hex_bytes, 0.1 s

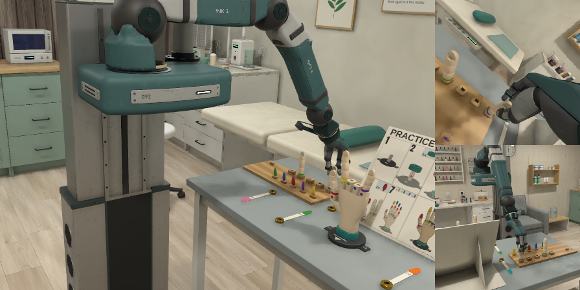R 400 495 1311, 0 100 0, 84 0 54, 19, tips 16 32 125, 22 66 126, 4 65 126. Base. Camera 587, 1 31 95, 100 -5 0

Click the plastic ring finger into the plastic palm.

8008008008017F6807E3C8008008008007E37F4800800800800800800
